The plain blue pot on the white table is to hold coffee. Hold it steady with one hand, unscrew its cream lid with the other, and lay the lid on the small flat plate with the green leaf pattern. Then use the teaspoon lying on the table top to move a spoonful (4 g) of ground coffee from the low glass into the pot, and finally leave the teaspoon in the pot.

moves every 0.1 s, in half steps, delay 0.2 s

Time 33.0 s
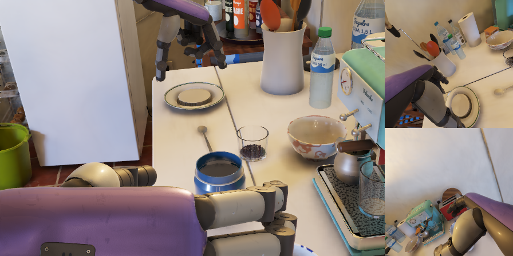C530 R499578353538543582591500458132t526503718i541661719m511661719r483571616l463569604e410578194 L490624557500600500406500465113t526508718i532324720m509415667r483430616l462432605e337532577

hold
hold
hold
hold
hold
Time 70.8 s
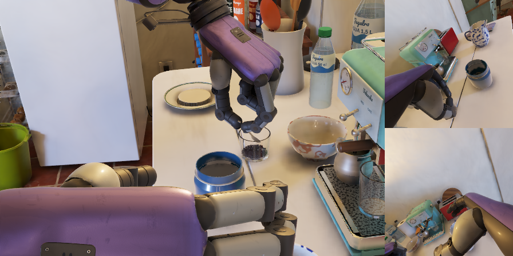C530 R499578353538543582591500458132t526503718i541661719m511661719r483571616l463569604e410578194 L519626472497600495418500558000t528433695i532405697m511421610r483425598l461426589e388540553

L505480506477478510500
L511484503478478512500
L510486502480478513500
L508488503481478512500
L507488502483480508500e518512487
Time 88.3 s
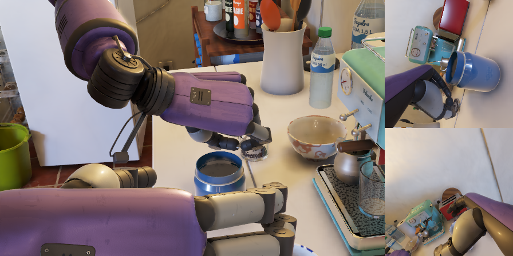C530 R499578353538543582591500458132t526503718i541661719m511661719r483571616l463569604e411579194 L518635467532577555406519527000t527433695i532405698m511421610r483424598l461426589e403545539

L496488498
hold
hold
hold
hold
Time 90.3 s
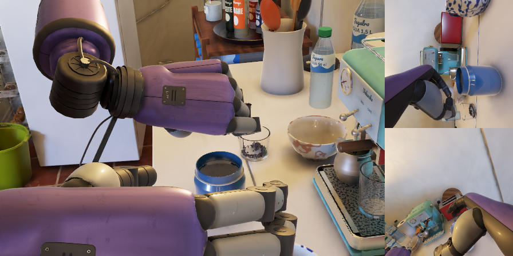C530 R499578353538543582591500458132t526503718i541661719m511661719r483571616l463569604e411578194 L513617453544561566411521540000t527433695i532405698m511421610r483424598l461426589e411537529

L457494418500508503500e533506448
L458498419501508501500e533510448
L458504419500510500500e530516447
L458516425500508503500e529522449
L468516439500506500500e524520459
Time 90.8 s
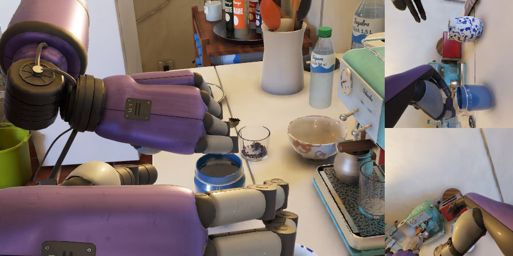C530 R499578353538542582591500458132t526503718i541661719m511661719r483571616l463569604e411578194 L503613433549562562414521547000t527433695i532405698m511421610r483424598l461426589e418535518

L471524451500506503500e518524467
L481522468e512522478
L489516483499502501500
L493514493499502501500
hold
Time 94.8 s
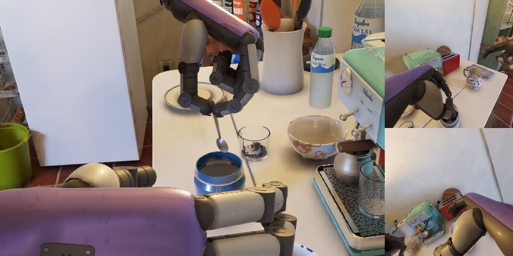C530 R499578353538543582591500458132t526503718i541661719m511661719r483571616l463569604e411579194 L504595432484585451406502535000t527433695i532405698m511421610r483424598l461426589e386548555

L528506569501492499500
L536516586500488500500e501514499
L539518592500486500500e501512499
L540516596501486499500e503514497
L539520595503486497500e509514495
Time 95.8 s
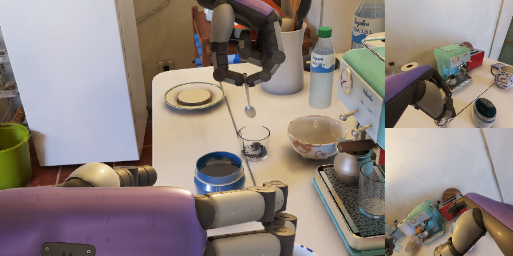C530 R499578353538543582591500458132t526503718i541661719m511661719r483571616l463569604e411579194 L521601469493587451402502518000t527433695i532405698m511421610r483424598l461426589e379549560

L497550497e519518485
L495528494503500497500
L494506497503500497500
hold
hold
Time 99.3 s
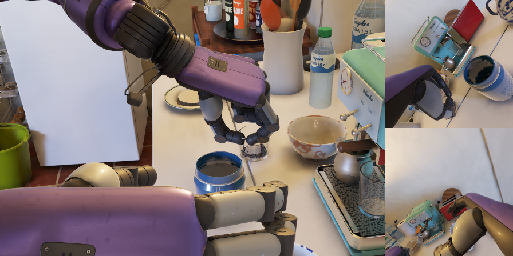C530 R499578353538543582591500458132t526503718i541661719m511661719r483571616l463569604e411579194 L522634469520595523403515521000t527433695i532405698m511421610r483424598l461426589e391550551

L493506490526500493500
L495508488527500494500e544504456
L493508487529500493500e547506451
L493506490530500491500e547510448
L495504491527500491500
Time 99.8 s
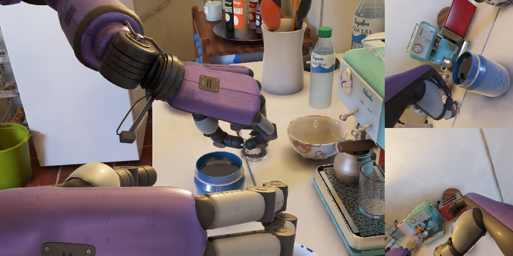C530 R499578353538543582591500458132t526503718i541661719m511661719r483571616l463569604e411578194 L521635468528585545405518525000t527433695i532405698m511421610r483424598l461426589e398551544

L497496494523500492500
L496488496520500495500
L495482494516500496500t503493498
L496486496510500499500
hold
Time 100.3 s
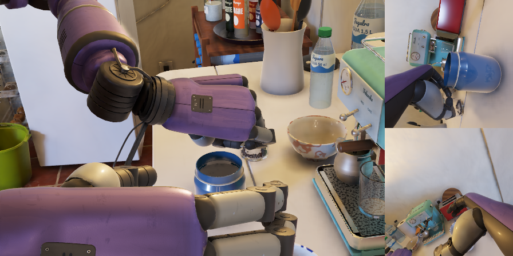C530 R499578353538543582591500458132t526503718i541661719m511661719r483571616l463569604e411578194 L521634467535570562407521529000t527433695i532405698m511421610r483424598l461426589e405552536

hold
hold
hold
hold
hold
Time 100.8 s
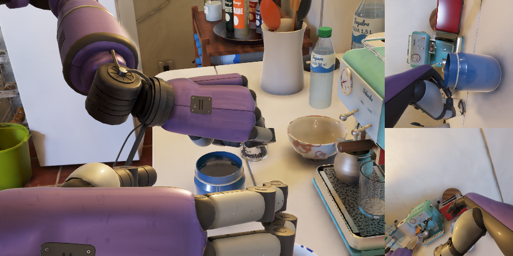C530 R499578353538543582591500458132t526503718i541661719m511661719r483571616l463569604e411578194 L521633467535569564407520530000t528433695i532405698m511421610r483424598l461426589e407551534

hold
L497486500504500499500
L497472497510502496500
L495464491514502495500e519488477
L492462488514502495500e522486471
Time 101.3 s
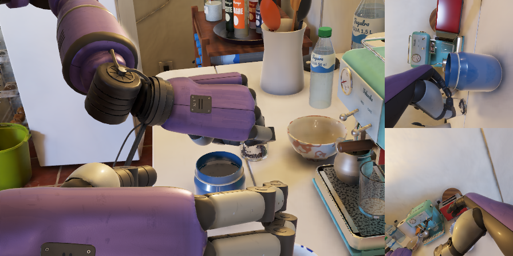C530 R499578353538543582591500458132t526503718i541661719m511661719r483571616l463569604e411578194 L521631467536567565407520530000t528433695i532405698m511421610r483424598l461426589e407551534

L489464483513502496500
L484468474509502498500
L476470459504504499500
L471468451501506501500
L466468439501506501500e524490467
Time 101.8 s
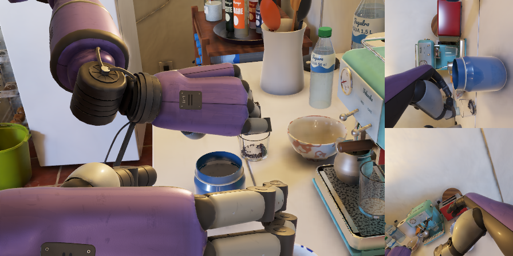C530 R499578353538543582591500458132t526503718i541661719m511661719r483571616l463569604e410578194 L518621462540559570409521535000t528433695i532405698m511421610r483424598l461426589e410546531

L459470429501508501500e527490461
L454476420500508503500e529496457
L454482420499508501500e529504454
L455490419500508500500e532508449
L454502417501508501500e532514449
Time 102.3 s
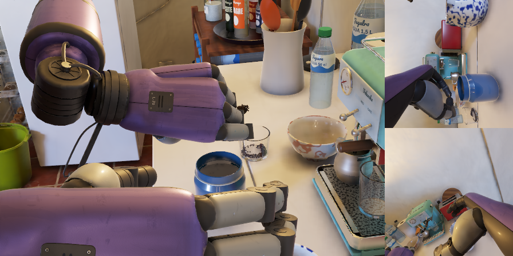C530 R499578353538543582591500458132t526503718i541661719m511661719r483571616l463569604e411578194 L509614444546559566412520543000t528433695i532405698m511421610r483424598l461426589e414543525

L456510420500508503500e530516447
L459514426500508503500e528520447
L464518441501508501500t501493498e521522458
L472518452500506500500e515520469
L480520467499504501500
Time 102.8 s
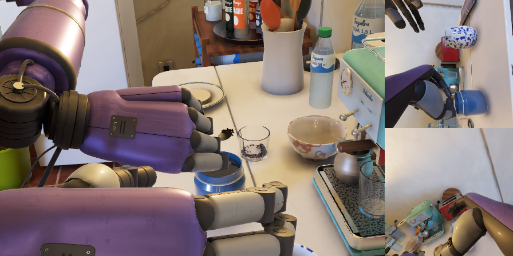C530 R499578353538543582591500458132t526503718i541661719m511661719r483571616l463569604e411578194 L499615425550560562415520549000t528433695i532405698m511421610r483424598l461426589e421545513

L488518481
L493514493
hold
L499498501
hold
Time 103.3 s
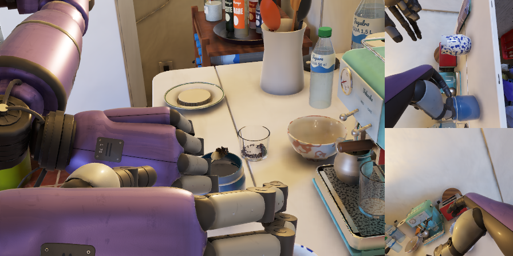C530 R499578353538543582591500458132t526503718i541661719m511661719r483571616l463569604e411578194 L494620417552560561417520552000t528433695i532405698m511421610r483424598l461426589e424548507

hold
hold
hold
hold
L497492500493500504500
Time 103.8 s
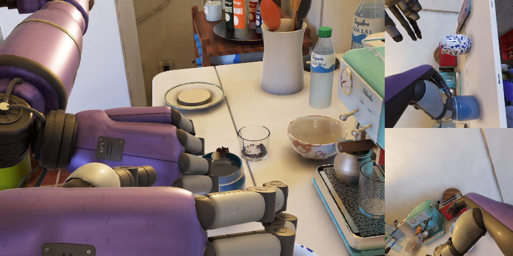C530 R499578353538543582591500458132t526503718i541661719m511661719r483571616l463569604e410578194 L495620417552560561417520552000t528433695i532405698m511421610r483424598l461426589e423548507

L501488501485500511500
L504482504477500516500
L505478506471500519500
L505476506468500519500e466502561
L505476509465500518500e462500565
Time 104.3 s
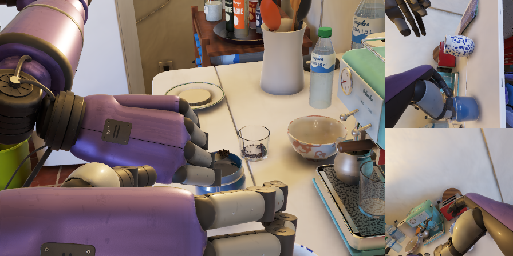C530 R499578353538543582591500458132t526503718i541661719m511661719r483571616l463569604e410578194 L495619417546571553415518549000t528433695i532405698m511421610r483424598l461426589e421548513

L507478510465500518500
L508478512467500517500
L509478516467500517500
L509478519465500518500
L512480522465500518500
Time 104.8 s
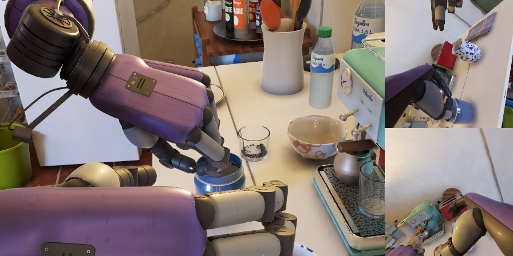C530 R499578353538543582591500458132t526503718i541661719m511661719r483571616l463569604e411579194 L496615418530591530411515544000t528433695i532405698m511421610r483424598l461426589e412546528

L512482522465500518500e460514545
L512484522465498516500
L513482523465498516500
L513490526465498518500
L516492529465498518500
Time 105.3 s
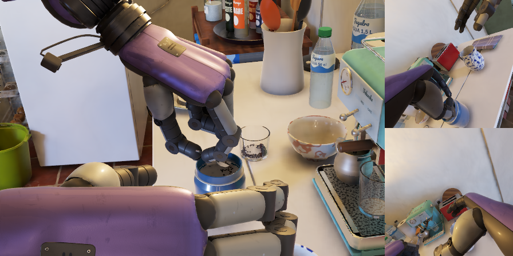C530 R499578353538543582591500458132t526503718i541661719m511661719r483571616l463569604e410578194 L498611421512599502409511540000t528433695i532405698m511421610r483424598l461426589e400548542

L517494530467498517500
L517494530467498517500
L517496530468498519500
L516498529468498519500
L514498527470496517500
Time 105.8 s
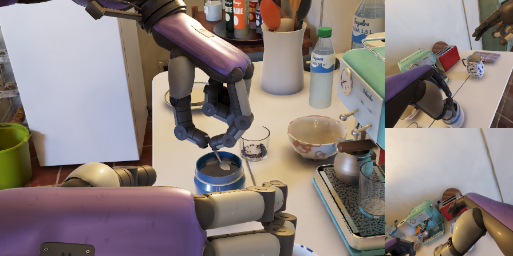C530 R499578353538543582591500458132t526503718i541661719m511661719r483571616l463569604e410578194 L502609427493596472408505538000t528433695i532405698m511421610r483424598l461426589e392553550

L512500522474496513500e505530493
L507510510486498508500
L501524499494498503500
L499532490499498501500
L496536490501498501500
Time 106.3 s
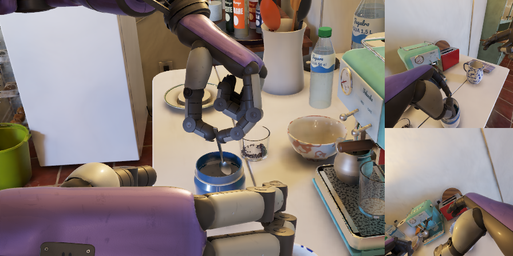C530 R499578353538543582591500458132t526503718i541661719m511661719r483571616l463569604e411578194 L504609431481586453407500537000t528433695i532405698m511421610r483424598l461426589e388560552

L498538489504498502500
L499538490
L499534490
L497530494501500501500
L496518496
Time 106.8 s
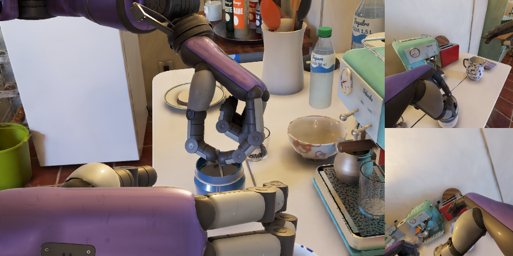C530 R499578353538543582591500458132t526503718i541661719m511661719r483571616l463569604e411578194 L505621428480586453407498537000t528433695i532405698m511421610r483424598l461426589e390564550

L497506497
hold
hold
L497496500501498499500
hold
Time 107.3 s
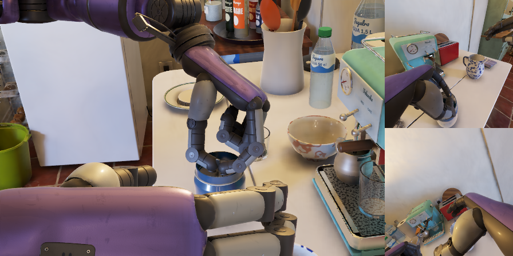C530 R499578353538543582591500458132t526503718i541661719m511661719r483571616l463569604e411578194 L505624427479586454407497537000t528433695i532405698m511421610r483424598l461426589e390566549

hold
hold
hold
hold
hold
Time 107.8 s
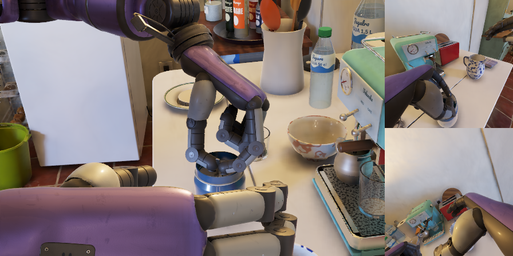C530 R499578353538543582591500458132t526503718i541661719m511661719r483571616l463569604e411578194 L505624427480586454407497536000t528433695i532405698m511421610r483424598l461426589e390565549

Lt501494497i501506497
Lt500497499i500503499
Lt500501500i500499500l500500501
Lt500502500i500498500l500500501
Lt500503500i500497499l501500500
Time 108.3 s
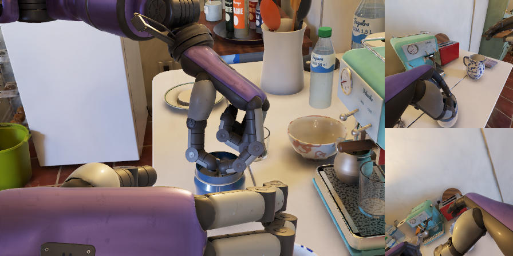C530 R499578353538543582591500458132t526503718i541661719m511661719r483571616l463569604e411578194 L505624427480586454407497536000t527433695i532405698m511421610r483424598l461426589e390565549

Lt501504500i500496500l501500500
Lt501505500i499494500m500502507r500503506l502503504
Lt501503500m500501510r500502506l500502506
Li498496501m500501510r500504512l501502507
L499500499i498496501r500501507
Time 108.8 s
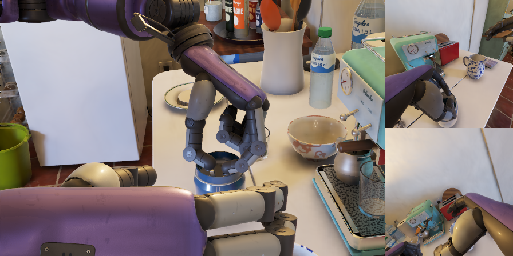C530 R499578353538543582591500458132t526503718i541661719m511661719r483571616l463569604e411578194 L505624427480586454407497536002t528439695i532399697m511423614r483426601l462428592e390565549

Lt501500500m500500504r499500506l502504506
Lm500500504r500500504l501503505
Li499498501m499500504l501502505
Li499498502m499500504r500500503l501500503
Lm500500504r500501503l501499503
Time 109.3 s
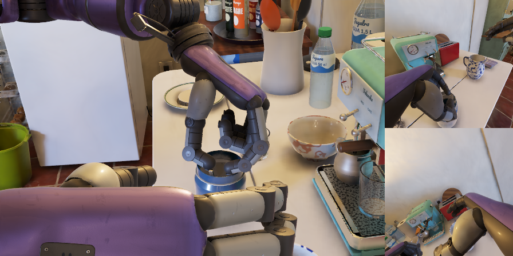C530 R499578353538543582591500458132t526503718i541661719m511661719r483571616l463569604e411578194 L505624427480586454407498536004t529440695i531396697m511423623r483428612l462432601e390565549

Lt500500501m500500504
Li499499501m500500504
hold
hold
L497480500t499500500i500499500m499500501
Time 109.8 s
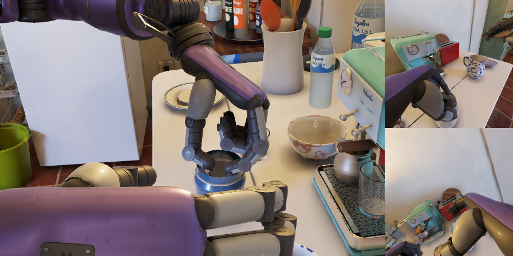C530 R499578353538543582591500458132t526503718i541661719m511661719r483571616l463569604e411578194 L505624427480586454407497536003t530439696i530396698m511424629r483430615l463431604e390565549

L497458500e518488487
L497446500506500497500i501501500e522474485
L496452501512498495500e522472485
L494462503522496491500i501501500m499500500e525468483
L494470505529496490500e528462480
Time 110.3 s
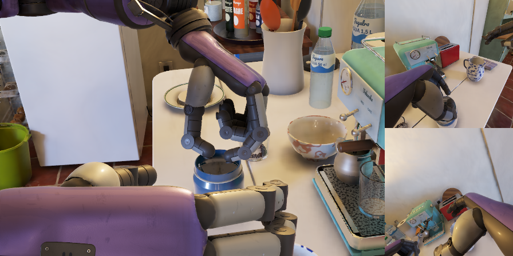C530 R499578353538543582591500458132t526503718i541661719m511661719r483571616l463569604e411578194 L505616428481588456406498535003t529439696i531395699m510424630r483430615l463431605e390561550

L491474505533494489500e534456474
L491474505536494486500e535456473
L494476505537496487500e541458465
L494476505536496489500
L496478504530496491500
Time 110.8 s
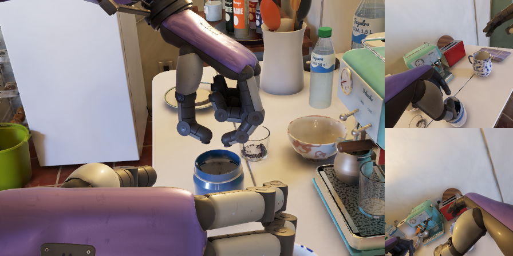C530 R499578353538543582591500458132t526503718i541661719m511661719r483571616l463569604e411578194 L504609431494598480404500528003t529439696i532396699m510424630r483430615l463431605e393549549

L494486503523498495500i500501500
L497494500514500498500i501501500
Lm499499500
hold
hold
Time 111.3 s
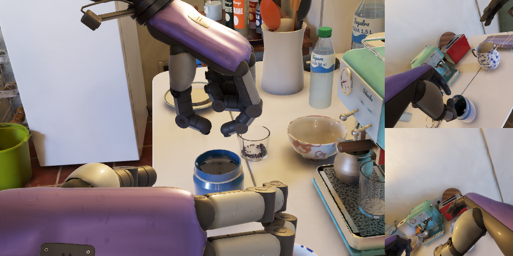C530 R499578353538543582591500458132t526503718i541661719m511661719r483571616l463568604e411578194 L505606434501600500403501525003t529439696i532396699m510424630r483430615l463431605e399541544

Li500499500
L497498500t500506506i499492507m499500507
Lt499527518i500466520m499498533
Lt498556523i500439521m499463572
Lt498566513i506437509m501406577
Lt499548502i506461499m501411550
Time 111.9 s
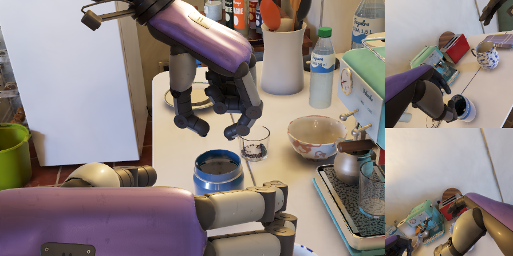C530 R499578353538543582591500458132t526503718i541661719m511661719r483571616l463569604e411578194 L504606434501600500403500525018t529448704i532383709m508425642r483430615l463431605e399541543

Li509484497m501443513
Lt500509498i505495499m501474500
hold
Lm501491500
hold
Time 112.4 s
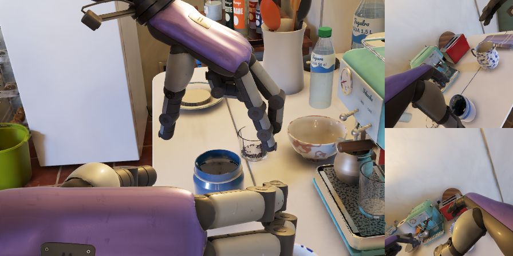C530 R499578353538543582591500458132t526503718i541661719m511661719r483571616l463569604e411578194 L504606434501600500403500525168t527516717i542318719m509326719r483430615l463431605e399541543

L497500500t499491501i499507501m501508500
L496508501t500483501i499512501m501512500
L497518503t500484501i499513500m501512500
L497522503t500488500i500511500m500512500
L497522503t500487500i500512500m500512500
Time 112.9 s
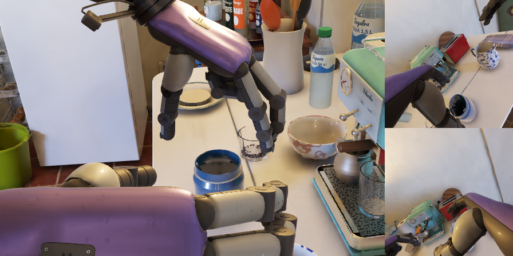C530 R499578353538543582591500458132t526503718i541661719m511661719r483571616l463569604e411578194 L504607434501600500403500525157t526509718i541325720m511325719r483430615l463431605e399541543

L497520503t500486500i500512500m500512500
L497520503t500487500i500511500m500512500
L497520503t500489500i500512500m500512500
L497522503t500490500i500512500m500512500e507512493
L497520503t500491500i500512500m500512500
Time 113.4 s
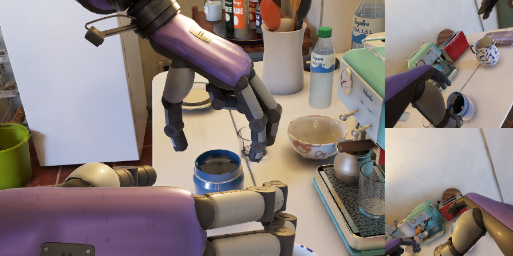C530 R499578353538543582591500458132t526503718i541661719m511661719r483571616l463569604e411578194 L504613435500600500403500525116t527487718i541345719m511344719r483430615l463431605e398545544

L497516503t500491500i500512500m500512500
L497516503t500491500i500512500m500512500
L496516501t500501500i500501500m500501500
L497516500t500492499i500504499m500504499r500500497l500500497
L497516500t500495499i500502499m500502499r500500495l500500496
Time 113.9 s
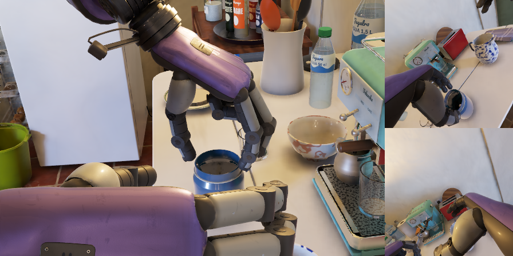C530 R499578353538543582591500458132t526503718i541661719m511661719r483571616l463569604e411579194 L504618435500600500403500525085t527473718i541363719m511362719r483430615l463431605e398547545

L497516500t500493500i500504500r500500495l500500496
L497516500t501492500i500505500m500503500r500499496l501499496
L497518500t502491500i499506500m500504500r499499497
L497518500t502490499i499507500m500505500r499499497l501499498
L497518500t502488498i499507499m500505499l500500498
